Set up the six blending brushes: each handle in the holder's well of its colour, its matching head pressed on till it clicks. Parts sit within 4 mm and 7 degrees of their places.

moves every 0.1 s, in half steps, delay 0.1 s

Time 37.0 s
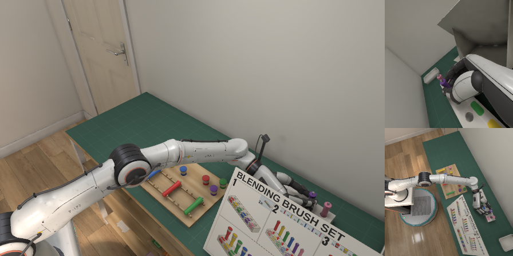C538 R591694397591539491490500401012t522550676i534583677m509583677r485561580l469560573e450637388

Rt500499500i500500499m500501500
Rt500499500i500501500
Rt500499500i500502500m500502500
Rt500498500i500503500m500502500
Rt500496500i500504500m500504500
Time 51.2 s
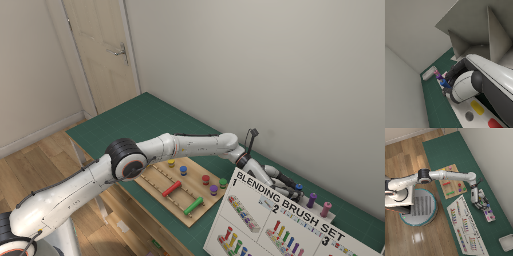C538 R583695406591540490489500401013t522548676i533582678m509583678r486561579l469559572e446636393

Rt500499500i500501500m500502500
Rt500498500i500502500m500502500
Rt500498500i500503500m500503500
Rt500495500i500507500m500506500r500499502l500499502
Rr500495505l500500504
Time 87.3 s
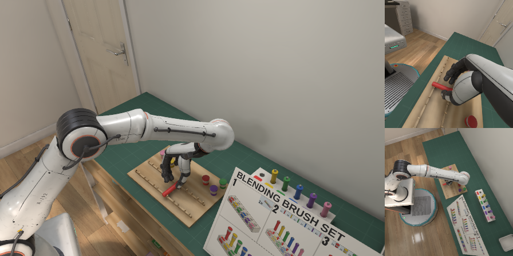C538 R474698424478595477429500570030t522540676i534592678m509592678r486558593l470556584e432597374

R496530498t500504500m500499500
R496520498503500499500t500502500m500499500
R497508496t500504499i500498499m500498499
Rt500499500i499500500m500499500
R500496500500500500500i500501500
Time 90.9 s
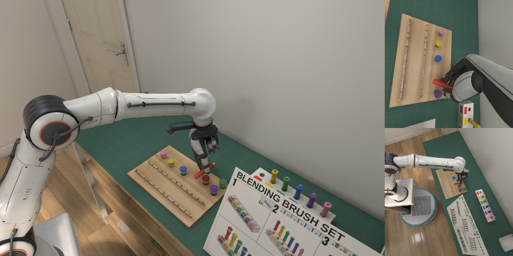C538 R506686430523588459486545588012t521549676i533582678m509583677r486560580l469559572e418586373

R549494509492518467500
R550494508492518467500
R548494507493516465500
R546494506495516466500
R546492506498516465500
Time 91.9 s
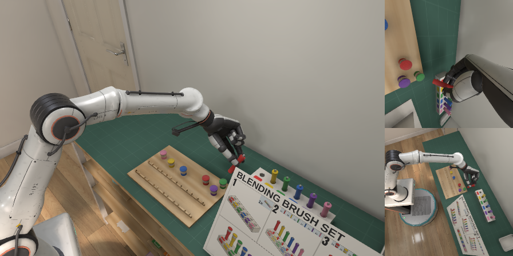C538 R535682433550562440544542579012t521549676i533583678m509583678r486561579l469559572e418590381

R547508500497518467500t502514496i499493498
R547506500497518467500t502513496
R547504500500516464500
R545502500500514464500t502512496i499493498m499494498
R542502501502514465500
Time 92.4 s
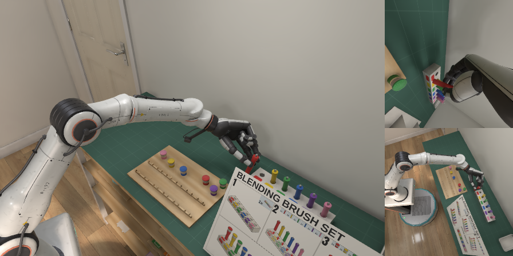C538 R549683433555546430568525569012t521549676i534583678m509583678r486561579l469559572e423598389

R538504506503510468500
R530504507504506471500
R521508506502504474500
R515512506501502480500
R508518502501502489500
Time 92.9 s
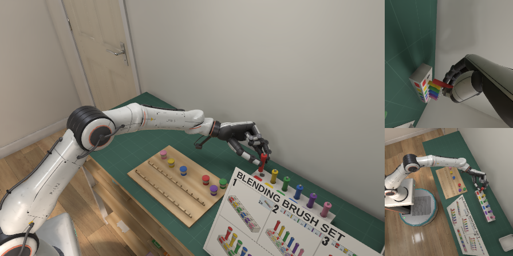C538 R557684435559534427577503564013t522549676i534583678m509583678r486561579l469559572e428608395

R503520499500500496500
hold
R499502497
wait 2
R499500497
R501502498501500503500
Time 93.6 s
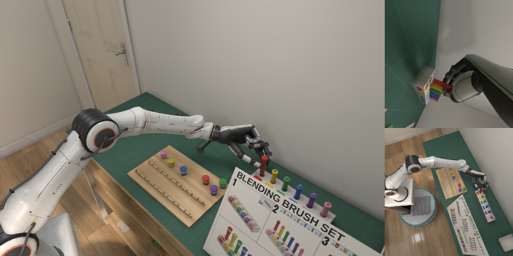C538 R558687436560532427577501564013t522549676i534583678m509583678r486561579l469559572e429612397

R500504500
R500506500
R499510497
R499510497
R499510497
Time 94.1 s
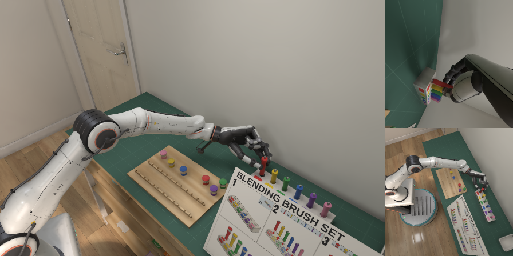C538 R559689436560533427577501564013t522549676i534583678m509583678r486561579l469559572e430613397

R499508497
R499510497
R499510497
R498510499
R498508499
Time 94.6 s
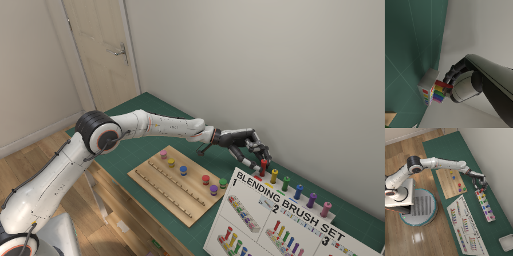C538 R559692436560533427577501564012t522549676i534583678m509583678r486561579l469559572e431614398

R498508499
R499508497
R499510497
R499510497
R498510499t501511497
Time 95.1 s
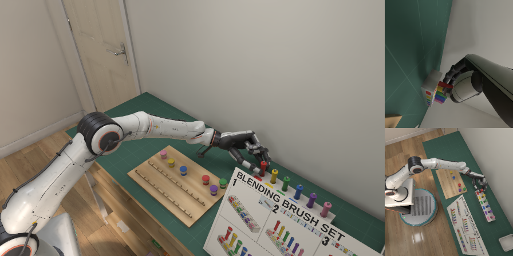C538 R559696436560533427577501564012t522549676i534583678m509583678r486561579l469559572e431616399

R498506499t500505499i499497499m500498499
Rt501500500i500501500m500501500
Rt501499500
Rt501499500i500502500m500502500
Rt501498500i500502500m500502500
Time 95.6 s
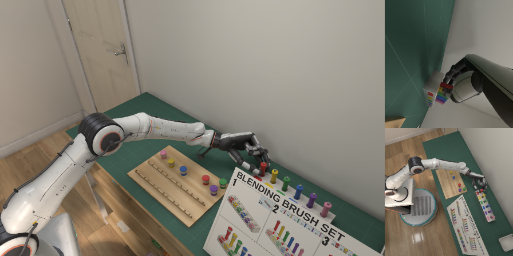C538 R559697436560533427577501564016t521547677i534584678m509584678r486561579l469559572e432617399

Rt500496500i500504500m500504500
Rt500494500i500506500m500506500r500497506l501498505
Rt500496500r500498505l500498504
Rr500497510l501497508
Rr500499506l500499504
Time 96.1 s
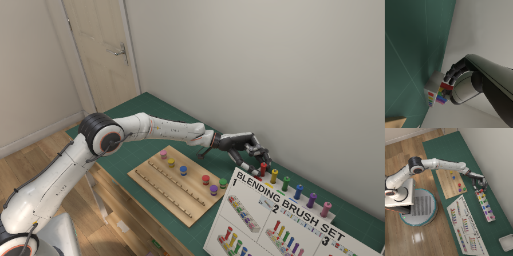C538 R558697436560533427577501564027t521542677i533590678m509590678r486559583l469557575e432617399

Rr500500505
Rr500500503l501500502
Rr500500503l501500502
Rl501500502
Ri500501500m500501500r500499502l500500503
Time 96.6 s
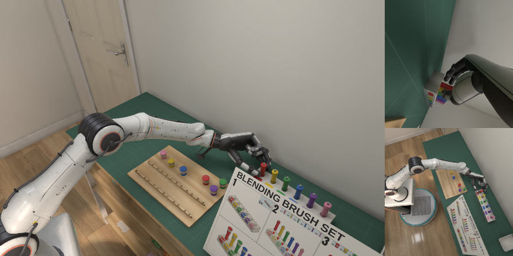C538 R558697436560533427577501564028t521542677i533591678m509591678r486558591l470556581e432617399

R494492504t500494500i500506500m500506500r500499502
R485484512t500491500i500509500m500509500l500500502
R471474521502498501500l501500501
R458470525503496504500
R436472519504492506500
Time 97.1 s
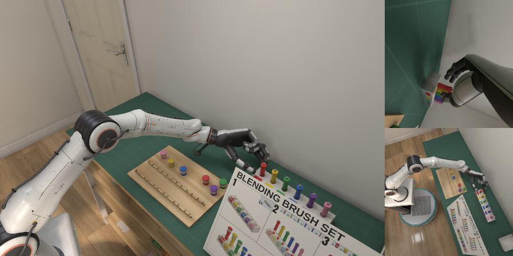C538 R554693440560534428576501565045t521533677i534600678m509600678r486557594l470556584e429615399

R417480504506486510500
R403486493510482512500
R400492485510480512500
R401498483508482511500
R405498483508484511500
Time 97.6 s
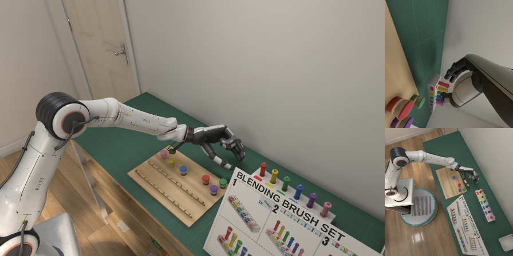C538 R530690441568543441564502577046t521533677i534600678m509600678r486557594l470556584e415594391

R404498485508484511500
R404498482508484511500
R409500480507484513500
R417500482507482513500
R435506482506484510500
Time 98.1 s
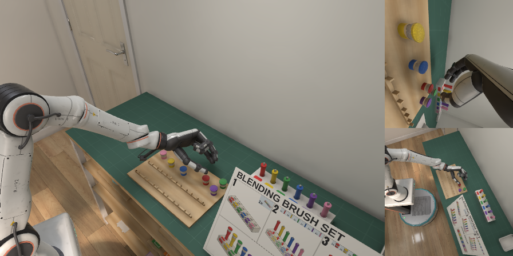C538 R503690438573554459548501588046t521533677i534600678m509600678r486557594l470556584e398578374

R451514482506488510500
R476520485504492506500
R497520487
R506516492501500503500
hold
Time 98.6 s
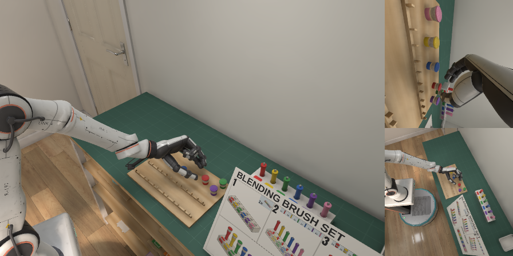C538 R497695435574558466541500591046t521533677i534600678m509600678r486557594l470556584e395576370

hold
hold
hold
R494500508
R488504514
R497516510
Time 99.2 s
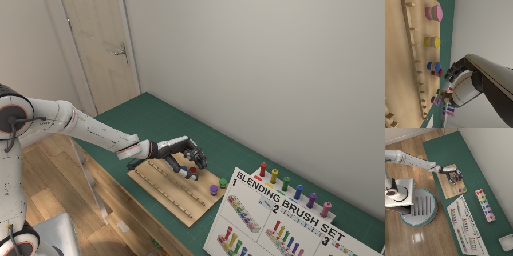C538 R496695436573559466541500591046t521533677i534600678m509600678r486557594l470556584e396576371

R512528499500502500500
R517534493
R516528490t500502500i500498500m500499500
R513518493m500498500
R507510495
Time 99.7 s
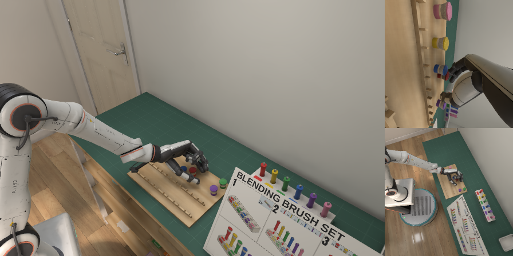C538 R499702436573559465542501591046t521533677i534600678m509600678r486557594l470556584e400579376

R502504496
hold
hold
Rt500502500i500496500m500496500
Rt500508500i500491500m500491500
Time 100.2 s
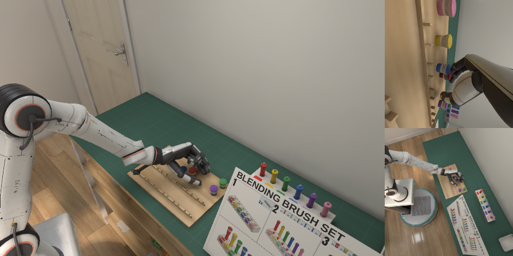C538 R500704436573559466542501591042t521535677i533598678m509598678r486557594l470556584e401580377

Rt500511500i500487500m500487500
Rt500511500i500487499m500488499
Rt500509500i500492499m500494499
Rt500503500i500495499m500497499
Rt500503500m500499500
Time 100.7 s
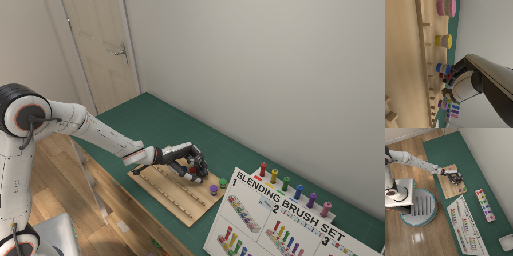C538 R500704436573559466542500591015t522548677i533585678m509584678r486557594l470556584e401580377

Rt500503498i500496499m500497499r500500499
Rt501509497i499494498m500495498r500500496l500500497
Rt501512496i499493498m500494498l501500496
R501498498r500500496
Rr500500496l501501496
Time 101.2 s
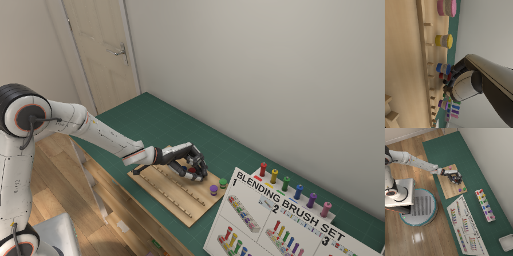C538 R500704436573559466542501591000t523558673i533577676m509578676r486557590l470556581e401580377

Rt499490504i501506502m500506503r500500504l500500504
Rt499490504r500500503l500499503
Rm500505502r499501505
R499498497t499495501i501505501m500504500r500500502l500500502
Rt500491500i501511501m500508500
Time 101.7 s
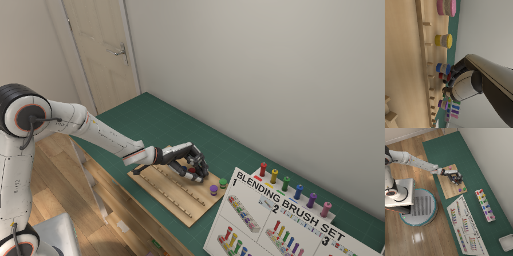C538 R500704436573559466542501591010t522551677i533582678m509583678r486557593l470555583e401580377

Rt500487500i500516500m500513500
Rt500485500i500520500m500515500
Ri500520499
Ri500515499
hold
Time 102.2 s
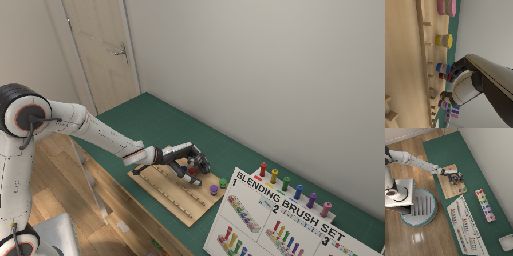C538 R500704436573559466542501591049t521534677i533607677m509600678r486557594l470556585e401580377

Ri500496501
R498496499i500491501
R493486501i500491501
R485474503i500495500
R478466507
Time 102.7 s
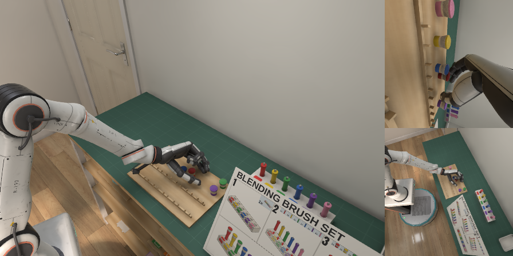C538 R499702436573559466542501591047t521533677i533601678m509600678r486557594l470556585e401580376

R476464508
R481470506
R489480503
R495492502
hold
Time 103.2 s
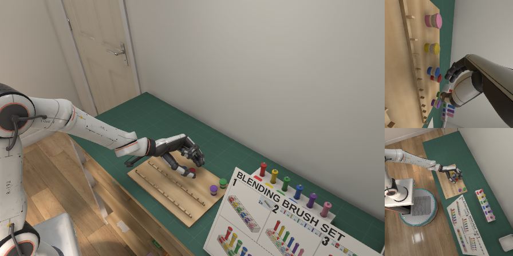C538 R494695438573559466542501591046t521533677i533600678m509600678r486557594l470556585e395577372

R499498497
hold
R499496497
R496490507501498498500
R491482518502496496500
R478478525502494496500
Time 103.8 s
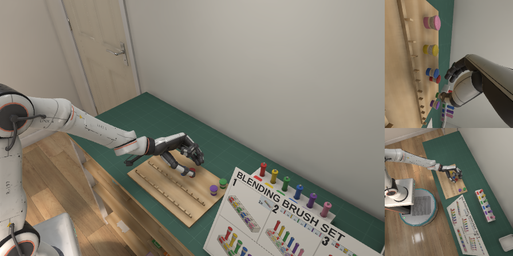C538 R494694440574558467541500591046t521533677i533600678m509600678r486557594l470556585e395576372

R468480528504490497500
R462498517500490500500
R465518502496494503500
R474522498499496502500
R482516495499496502500
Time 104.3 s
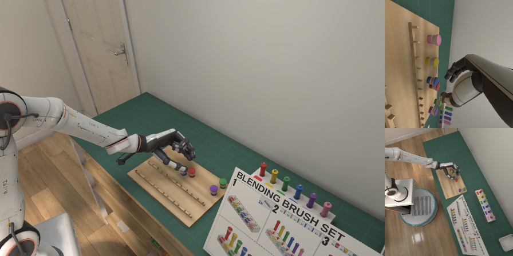C538 R485694445576558472535500594046t521533677i533600678m509600678r486557594l470556585e392575371

R490508497
hold
hold
hold
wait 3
R508510493
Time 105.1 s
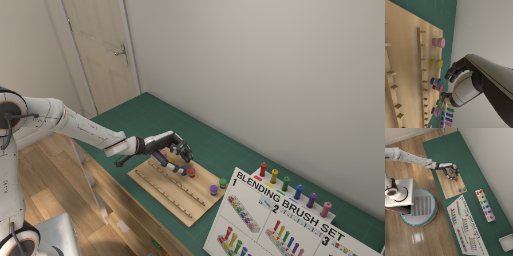C538 R484695445576558473533501594046t521533677i533600678m509600678r486557594l470556585e391576372

R516522490
R521530490
R521530490t500502500i500498500m500498500
R516526490t500503499i500499500r499500499
R510516494t501508499i500497500m500496499r499501497l500500497
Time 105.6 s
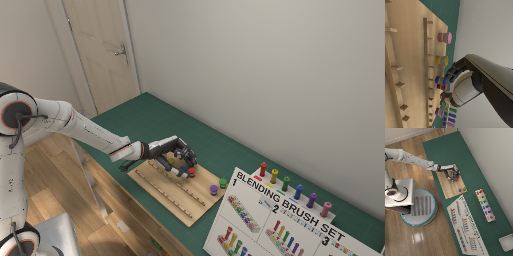C538 R488702443576558472534501594045t521534677i533599678m509600678r486557594l470556585e396578376

R505506496t500501500i501500500m500499500r500501500l501500500
Rt500504499i500498499m500498499r500500499l500500499
Rt499496500i500500501m500501500r500500502l500500502
Rt500501500i500498500m500498500l500500501
Rt500506501i500493501m500493501r500500501
Rt500510501i500488500m500489501
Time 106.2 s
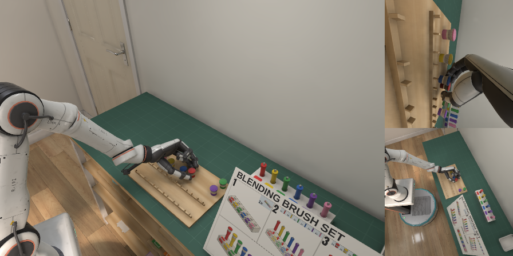C538 R489704443576558473533501594039t521537676i534597678m509597677r486557594l470556585e397579377

Rt500510500i500488500m500488500
Rt500503499i500497499m500498499
Rt501510496i499498498m500496497r500500497l500500497
Rt501518494i499495498m500493496r500500496l501500496
Rt501518495i499494498m500491496r500500496l501501496
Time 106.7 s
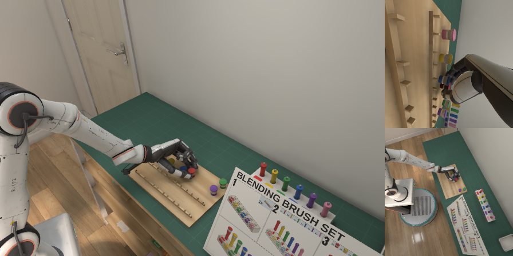C538 R489704443576558473533501594023t522545676i533589678m509590678r486557592l470556583e397579377

Ri499493498r500500496l501501496
Ri499492498m500490496r500500496l501501496
Rr500501496
Rr500501496l500501497
Ri499493498m499490496r500501496l500501497
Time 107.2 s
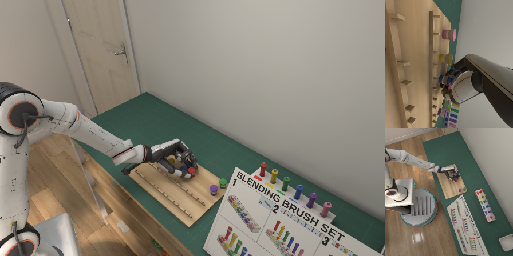C538 R489704443576558473533501594021t522546676i534588678m509590678r486557586l470557578e397579377

R501496498
R501484498r499501496l500501497
R503468499502502501500
R513452497500504500500
R530446495498508499500r500502499l500501499
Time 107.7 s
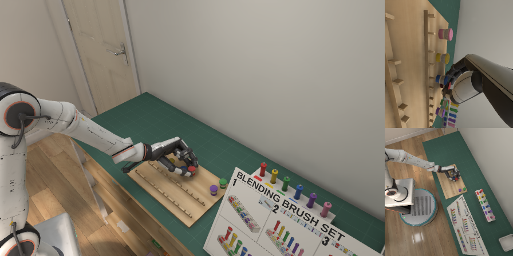C538 R490701443576559472534500594021t522546676i534588678m509589678r486558581l469559573e396578375

R557448493499514502500t501517495r500502499
R584456494499518502500t501520494i498491497m500488495r500502499
R596464493498518499500t501517495i499492498m500489496r499502499
R597468491498516499500t501520494i499491497m500488495
R598466489501514498500t501522493i499490497m499487495
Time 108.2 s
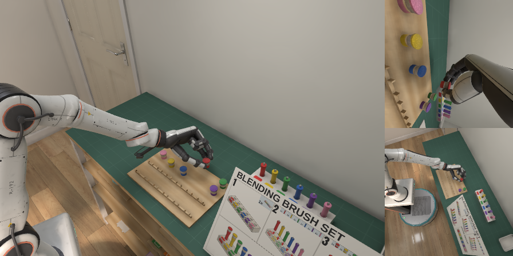C538 R507689441571559462546502589021t522546676i533588678m509589678r486560580l469560572e399578374

R596466488502512496500t501524492i498489496m499486494
R596466488502514496500
R599468490500514496500
R598470489500514496500
R597468487502514496500
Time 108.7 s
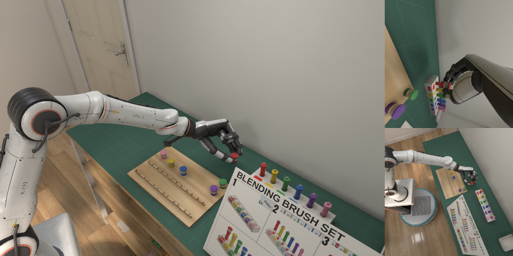C538 R534680439566558452558502582021t522546676i534588677m509589678r485561579l469560572e411585379

R585472487501512498500
R573478488502508496500
R559494490502506496500
R541510490502504496500
R521518495
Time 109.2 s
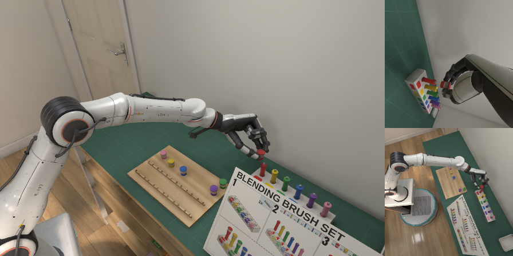C538 R557675435560558445567501574021t521546676i534588677m509589678r485561579l469560572e424595383

R505516498501500498500
R499510497t502521494i499491498m499487495
R499502497t501515495i499494498m499490496
hold
Rm500490496
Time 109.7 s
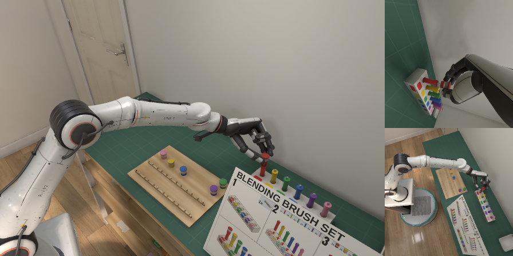C538 R559679435560558445567500574021t522546676i534588678m508589678r485561579l469560572e425597384

hold
hold
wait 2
R499500497
R499502497504500502500
R500504496
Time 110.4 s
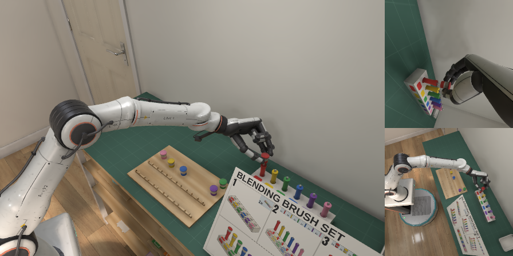C538 R559679435560558445567500574021t522546675i534588677m509589678r485561579l469560572e425597384

R500506496503500499500
R499508497
R498508499
R498504499
hold
